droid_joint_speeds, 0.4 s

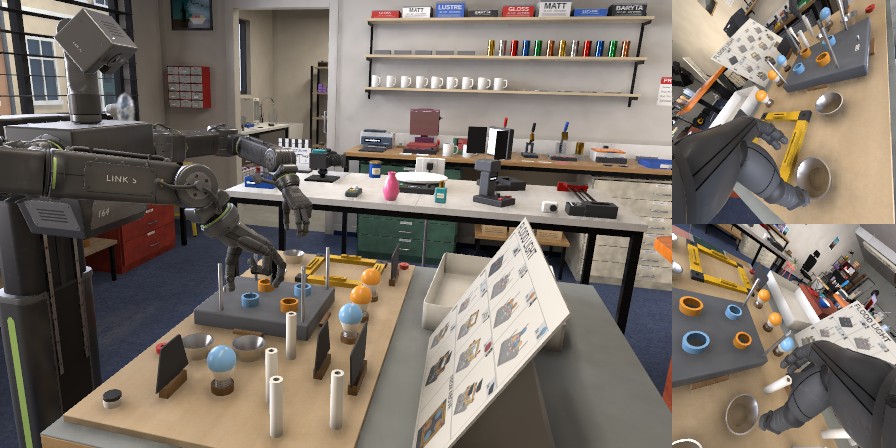R joints 113 60 -116 111 87 -44 18, 526 -201 149, 0 0 -100, 82 58 0, 62, tips 12 3 105, 20 77 106, 5 78 105, -8 34 55, -18 33 50. L joints 85 87 -92 123 89 -48 -5, 433 294 105, -1 0 -100, -77 64 0, 62, tips 13 -3 105, 20 -78 106, 5 -78 105, -8 -34 55, -18 -33 49. Torso joints 734. Base. Camera 859 -964 476, -23 94 -26, 97 25 3

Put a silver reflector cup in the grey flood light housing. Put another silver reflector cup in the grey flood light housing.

[-0.31, -0.02, -0.11, -0.08, -0.21, 0.33, -0.07, 0.18, 0.000, 0.000, 0.000, 0.000, 0.000, 0.000, 0.000, 0.000, 0.000, 0.000, 0.000, 0.000, 0.000, 0.000, 0.000, -0.10, -0.03, -0.09, -0.04, -0.11, 0.16, 0.01, 0.17, 0.000, 0.000, 0.000, 0.000, 0.000, 0.000, 0.000, 0.000, 0.000, 0.000, 0.002, 0.000, 0.000, 0.000, 0.000, 0.001, 0.000, 0.000, 0.000]
